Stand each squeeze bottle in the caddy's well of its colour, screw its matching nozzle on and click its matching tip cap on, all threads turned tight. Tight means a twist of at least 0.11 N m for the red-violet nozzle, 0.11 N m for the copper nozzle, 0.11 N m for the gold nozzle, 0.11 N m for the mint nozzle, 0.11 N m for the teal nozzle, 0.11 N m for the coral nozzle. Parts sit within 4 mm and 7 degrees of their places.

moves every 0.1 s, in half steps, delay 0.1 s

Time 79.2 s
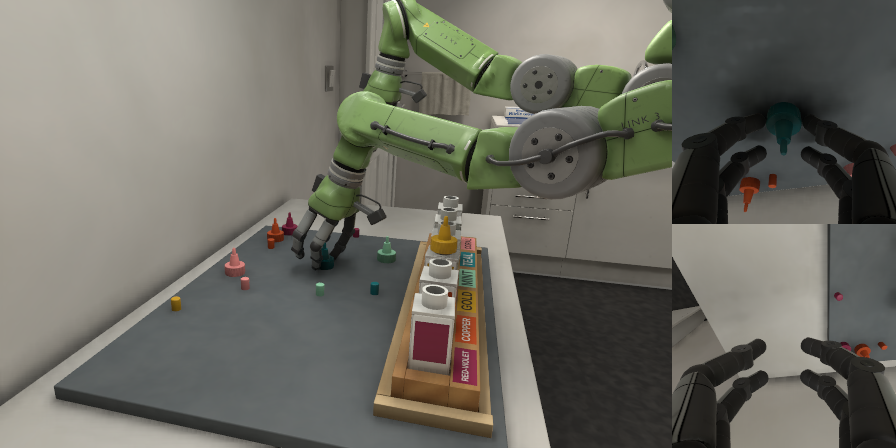C519 R519540515479597514460505408033t518476646i518524646m482524647r482475647e591508464 L493582450471594519445500416035t518525646i518474646m482475646r482526647e566524383

Lt500499500i500500501m500499500r500500501
Lt500497499i500506499m500504499r500496499
Lt500494498i500512496m500509497r500491497
Lt500492497i500514495m500511497r500489496
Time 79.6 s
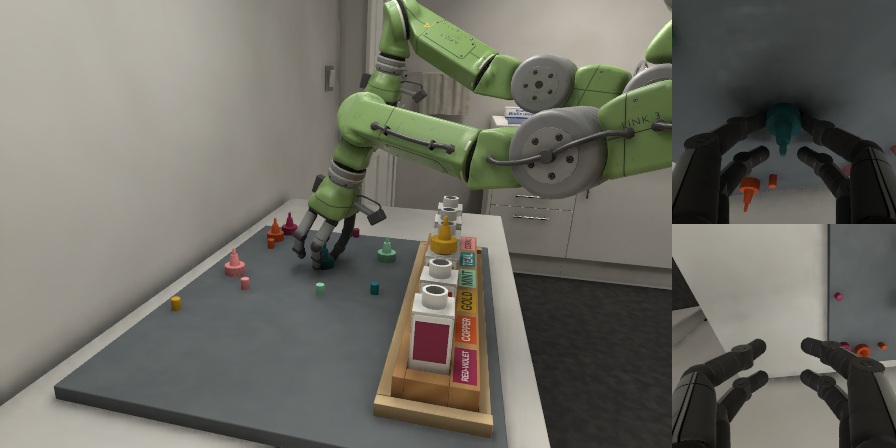C519 R520540515479597514460505408033t518476646i518524646m482524647r482475647e591508464 L493582450471594519445500416031t518523647i518476647m482478646r482522647e566524383

L503496497
L503486497t500489497i500513496m500507498r500494498
L506472497m500504499
L517448495500496497500
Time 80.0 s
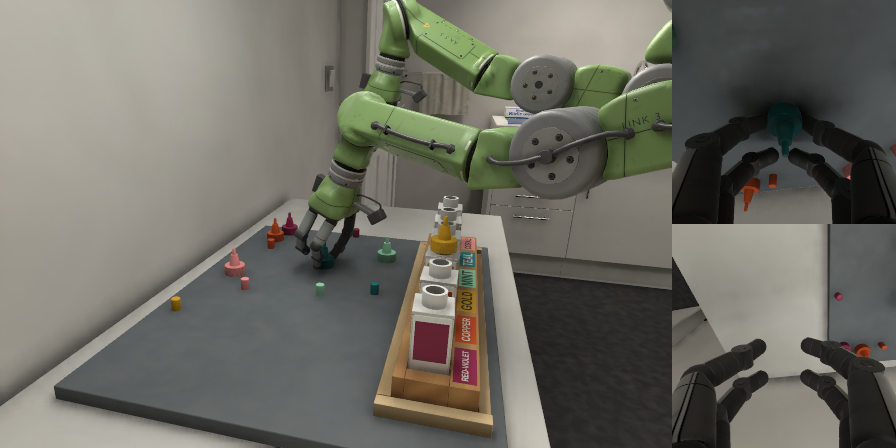C519 R519540515479597514460505408033t518476646i518524646m482524647r482475647e591508464 L494580450471594519445500416029t518522646i518478646m482489643r482511643e566524382

L534428490499492496500
L557416482497488491500
L577414477496484487500t500492497i500512497m500498501r500502501
L589416475496480487500i500510497m500497501r500503501
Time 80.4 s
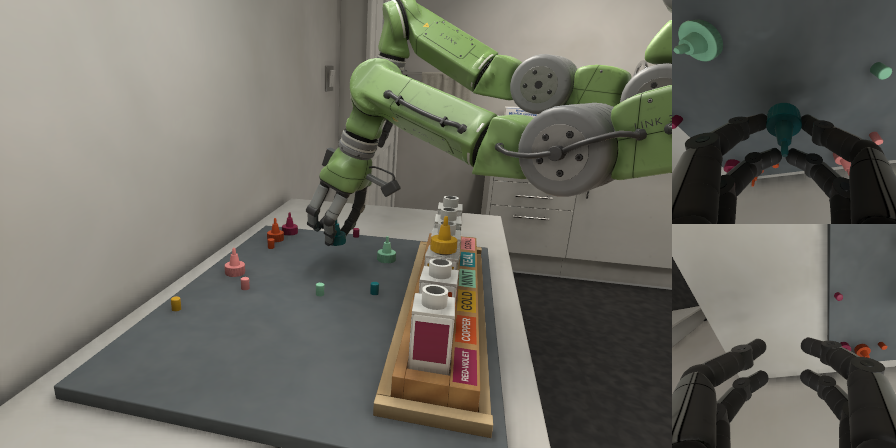C519 R519540515479597514460505408033t518476646i518524646m482524647r482475647e591508464 L500568448473595517449501414028t518522647i518477646m482491642r482510642e569523382

Re497498503 L594422475493480487500t500493498i500510498m500496502e530492500
L599432474493480487500m500497501
L601440474493478487500t500492498i500512497m500501500r500499500
L603452472493478487500i500513496
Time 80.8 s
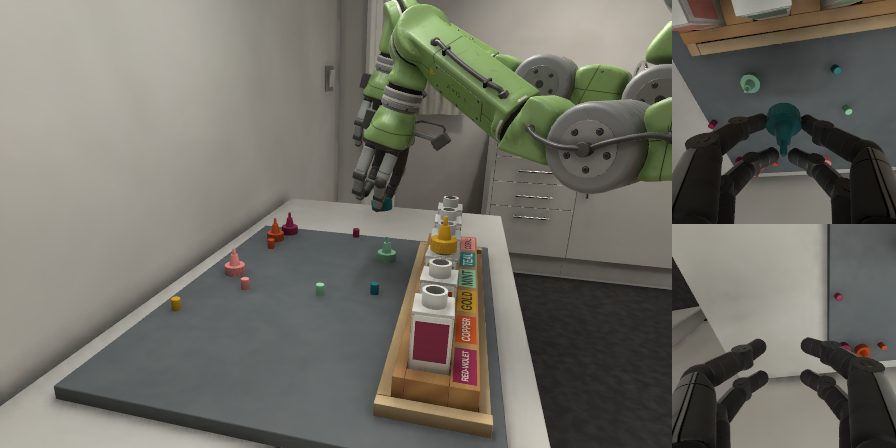C519 R520540515479597514460505408033t518476646i518524646m482524647r482475647e591507464 L519552443478597511462502408029t518522646i518477646m482487644r482512643e576521380

L597468475493480487500
L579492479493484487500i500511497m500499500r500501501
L554512485493488490500t500493498i500509497r500502501
L529522490495492494500t500494498i500508498m500496501r500503501
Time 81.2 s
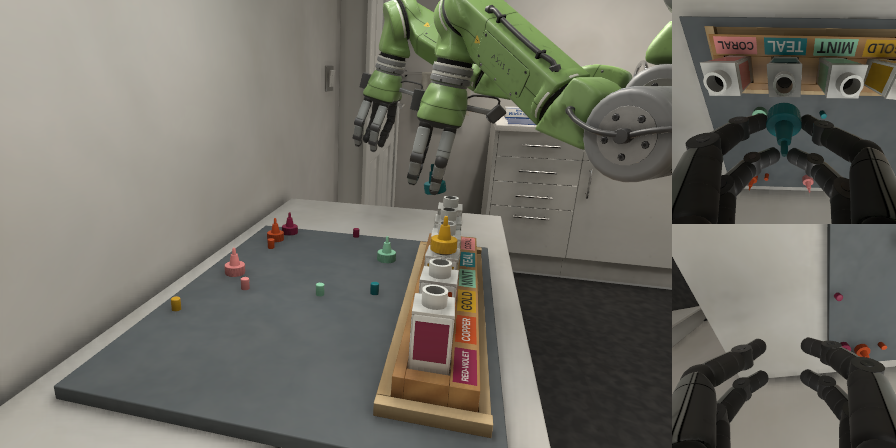C519 R520540515479597514460505408033t518476646i518524646m482524647r482475647e591507464 L540546438486599504476501403029t518522647i518477646m482488644r482512644e586518376

L512524495t500495499i500507498r500504501
Lm500497501
L500504497t500494498i500509497m500500501r500501500
Lt500493497i500510497m500502499r500498499
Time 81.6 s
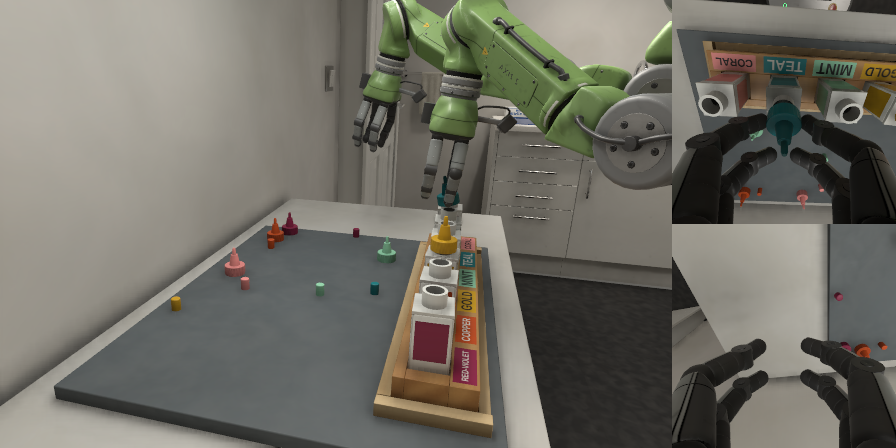C519 R519540515479597514460505408033t518476646i518524646m482524647r482475647e591507464 L542550438487599502478500402029t518523647i518477646m482485644r482515645e586520376

Lm500502499
L503500497t500492498i500511497m500502499r500497499
L503502497500500503500t500491498i500513496m500504499r500496499
L503504497500500506500i500514496r500496499
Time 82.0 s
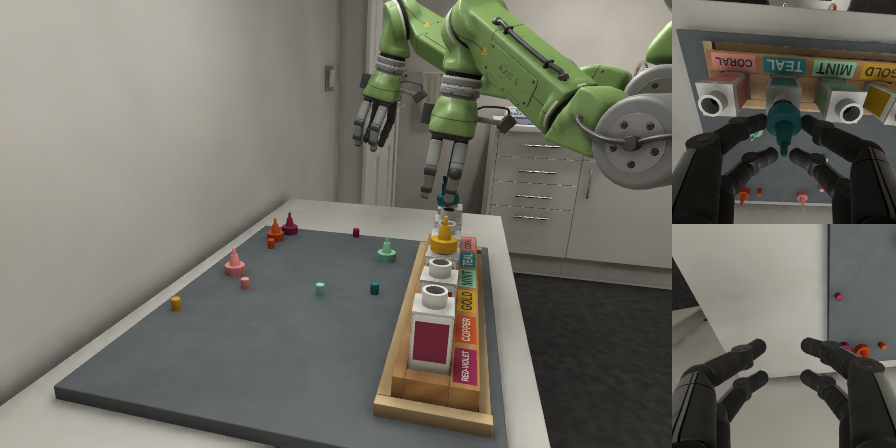C519 R520540515479597514460505408033t518476646i518524646m482524647r482475647e591508464 L542550438487599502479499402029t518522646i518477646m482487644r482513644e586520376

L503506497t500490497
L503508497t500492497i500512496m500499500r500501500e503500497
L506506497t500494498i500509498m500496501r500504501
L509502497501500501500t500495499i500507499m500494502r500506502
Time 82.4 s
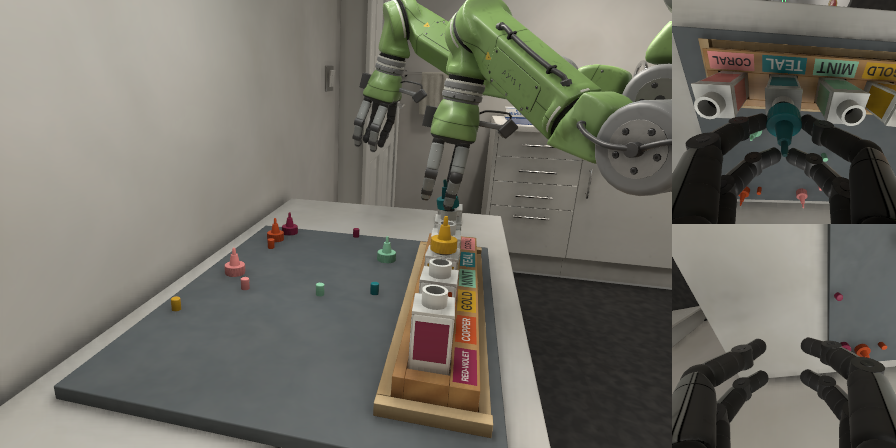C519 R520540515479597514460505408033t518476646i518524646m482524647r482475647e591507464 L542551438485599502479499402029t518522647i518477646m482489643r482511643e587520375

L510502496502500511500t500495499i500506499r500506502
L509502497503500524500i500509498m500498501r500502501
L510506496503500530500t500494498i500509497
L510508496505500528500i500508497
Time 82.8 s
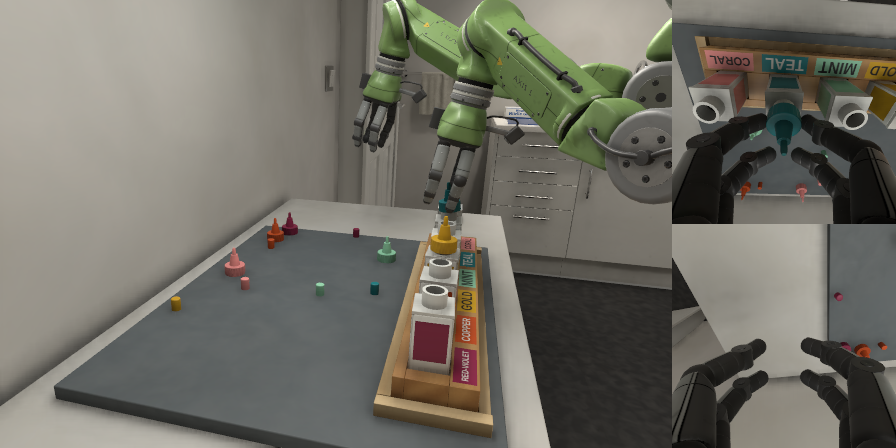C519 R519540515479597514460505408033t518476646i518524646m482524647r482475647e591507464 L544552438474597504479498402029t518522647i518477647m482485645r482516645e592526372

L507506496504500519500
Lt500495498
Lt500494498i500509497m500501499r500499499
Lt500493498i500511497m500503499r500498499
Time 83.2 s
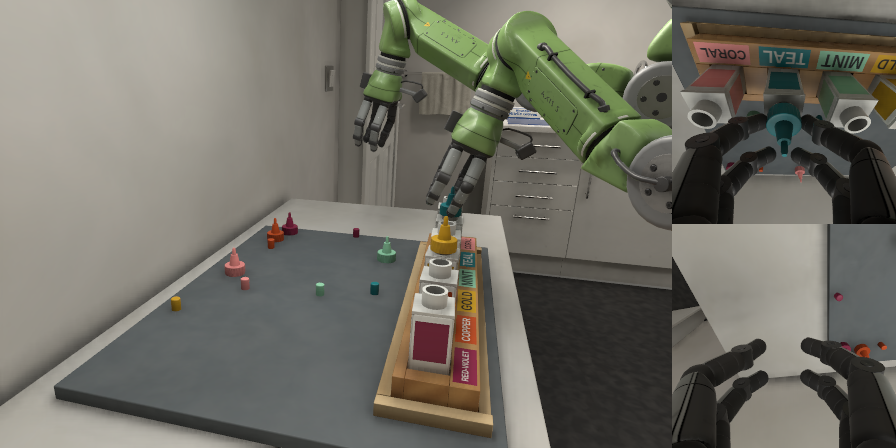C519 R520540515479597514460505408033t518476646i518524646m482524647r482475647e591507464 L544553437464593505479498402029t518522647i518477646m482485645r482515645e594529370

Lt500494498i500509498r500497499
L500498497500498500500t500498499i500503499m500500501r500500501
Lt500501500i500499500m500498501r500502501
L502500496500496500500t500501500i500498500m500496501r500504501
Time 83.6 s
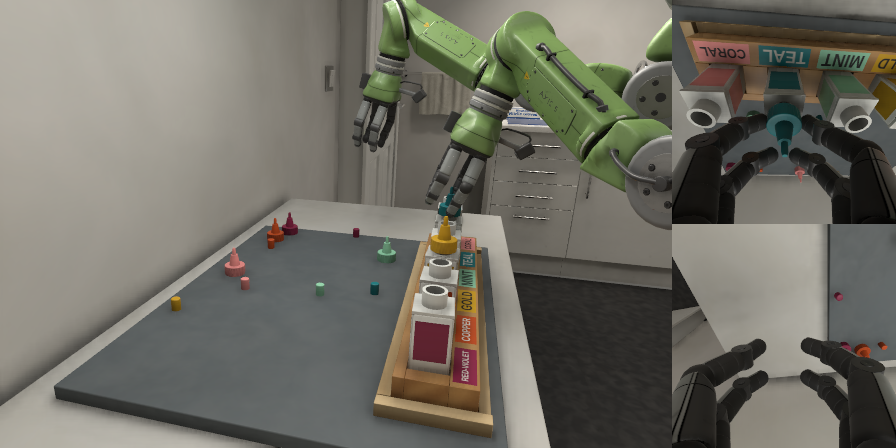C519 R519540515479597514460505408033t518476646i518524646m482524647r482475647e591507464 L544553437464593505479497402030t518523647i518477646m482487644r482513644e594529370

Lt500502500i500498500m500496500r500504500
L503498497500496500500t500503500i500498500m500496500r500504500
L501498499501494499500t500505500i500495500m500492500r500508500
L503500497500476492500t500503500i500496500m500491501r500509501
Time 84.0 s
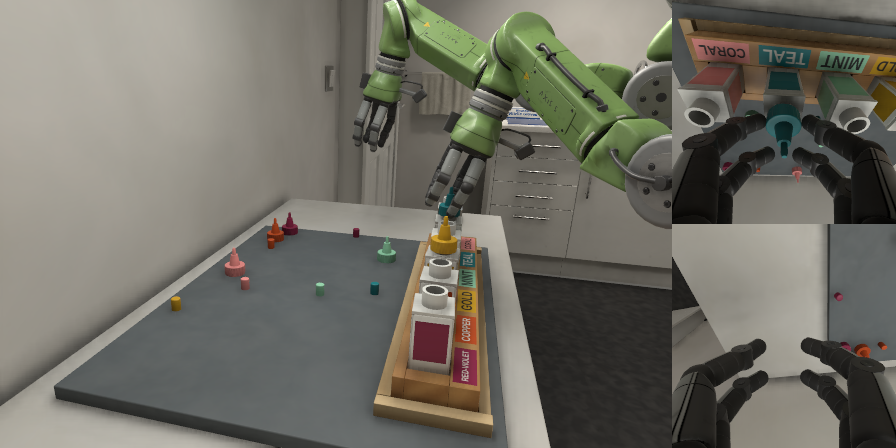C519 R520540515479597514460505408033t518476646i518524646m482524647r482475647e591507464 L544553437464593504482497402034t518525647i518475646m482483645r482517645e594529371

L504502493501452483500i500498500m500492501
L507504493504430475500m500495501r500505501
L509504495508418471500i500501500m500497501r500503501
L510502496512412472500
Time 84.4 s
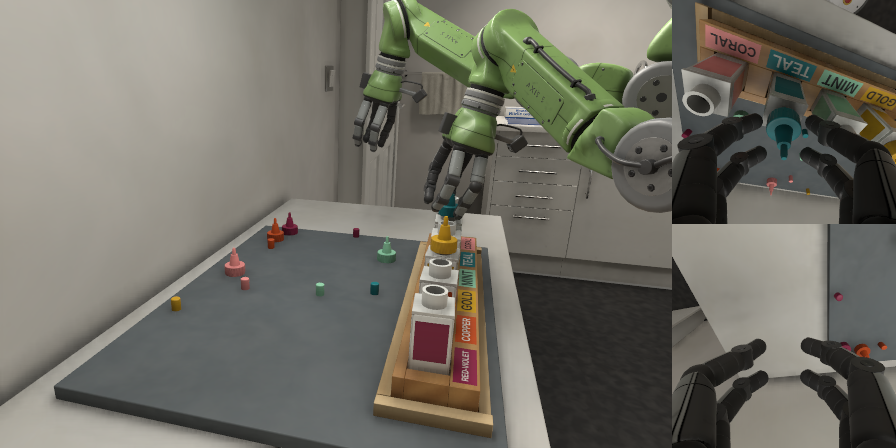C519 R520540515479597514460505408033t518476646i518524646m482524647r482475647e591507464 L545554436475597495513499401041t518528647i518471646m482474646r482526646e591524375

L510500496516410474500
L509500497516410479500
L507500499515412486500
L504498499510422493500
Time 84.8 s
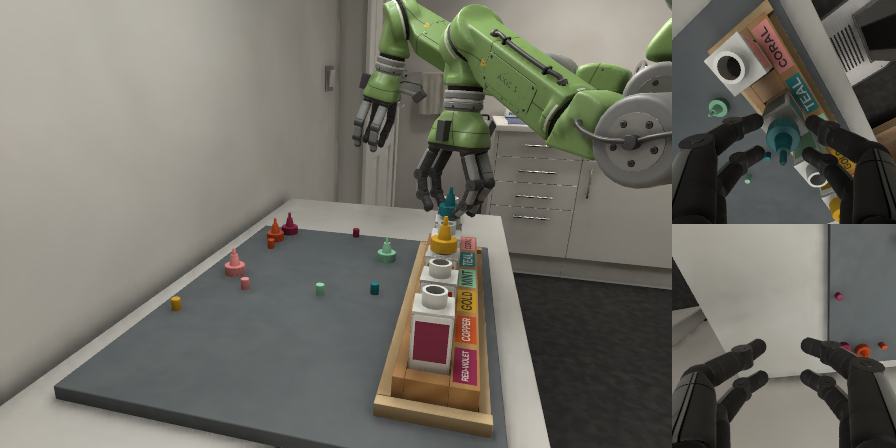C519 R519540515479597514460505408033t518476646i518524646m482524647r482475647e591507464 L547555436497600496570500429040t518528647i518472646m482473647r482527646e586519376

L503500497506438497500
L501498499501464499500
hold
hold
